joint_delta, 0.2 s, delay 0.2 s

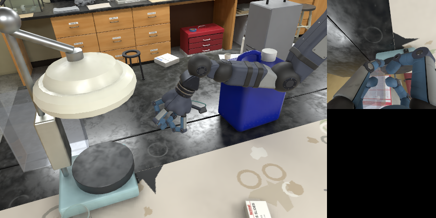R joints 19 25 83 -7 -81 -42, 530 -170 1055, 45 -14 -88, 80 51 32, 8, tips 0 -1 146, 23 0 109, 0 23 108, -23 0 108. Torso joints 670. Base. Camera 716 469 1591, -24 -79 -57, -95 32 -4

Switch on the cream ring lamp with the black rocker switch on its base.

R460460454469716730501t500500500i500500500m500500501r500500500 B500500500
